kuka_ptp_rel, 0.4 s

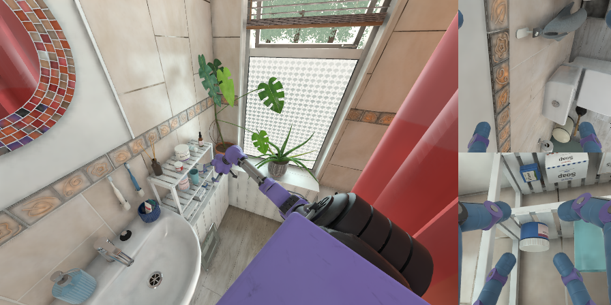R joints 17 35 79 67 -74 -45, 713 -500 276, 59 13 -79, 40 81 43, 80, tips 0 -50 179, 50 0 179, 0 49 179, -50 0 179. L joints 41 129 139 -87 96 -98, 351 371 754, 41 15 -90, -22 -94 -26, 195, tips 0 110 179, 110 0 179, 0 -110 179, -110 0 179. Head -43 35. Camera 85 -60 971, 60 -55 -58, -68 -73 0

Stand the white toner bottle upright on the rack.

R: PTP_REL {A1 0.45, A2 5.69, A3 6.66, A4 8.72, A5 -8.89, A6 4.54}
R: GRIP(70.5)
R: SET_thumb({thumb_x 0.0, thumb_y 4.0, thumb_z -0.8})
R: SET_index({index_x -5.1, index_y 0.1, index_z -0.6})
R: SET_middle({middle_x -0.1, middle_y -5.0, middle_z -0.6})
R: SET_ring({ring_x 4.5, ring_y 0.0, ring_z -0.6})
L: PTP_REL {A1 -0.03, A2 -0.11, A3 -0.02, A4 -0.12, A5 0.09, A6 0.00}
